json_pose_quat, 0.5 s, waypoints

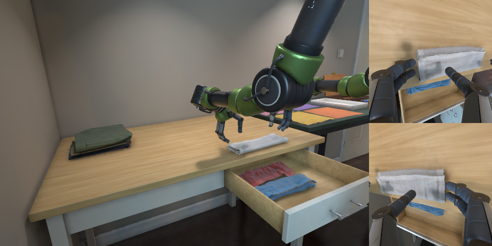R 581 -143 893, 7 38 -92, 6 -92 -38, 59, tips 0 -38 146, 12 38 147, -12 37 147. L 579 113 893, 7 -38 -92, -3 -92 38, 59, tips 0 39 146, 12 -38 147, -12 -38 147. Base. Camera -130 625 1184, 89 -37 -26, -39 -92 -5
{"right": {"position": [0.581, -0.143, 0.893], "rotation": [0.195, -0.980, -0.021, -0.037], "gripper": 0.059, "thumb": [0.000, -0.038, 0.146], "index": [0.012, 0.038, 0.147], "middle": [-0.012, 0.037, 0.147]}, "left": {"position": [0.579, 0.113, 0.893], "rotation": [0.196, 0.980, -0.007, 0.037], "gripper": 0.059, "thumb": [0.000, 0.039, 0.146], "index": [0.012, -0.038, 0.147], "middle": [-0.012, -0.038, 0.147]}, "base": [0.000, 0.000, 0.000]}

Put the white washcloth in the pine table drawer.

{"right": {"position": [0.573, -0.114, 0.882], "rotation": [0.037, -0.999, -0.016, -0.008], "thumb": [0.000, -0.039, 0.146], "middle": [-0.012, 0.038, 0.147]}, "left": {"position": [0.567, 0.077, 0.882], "rotation": [0.037, 0.999, 0.016, 0.007], "gripper": 0.060}}
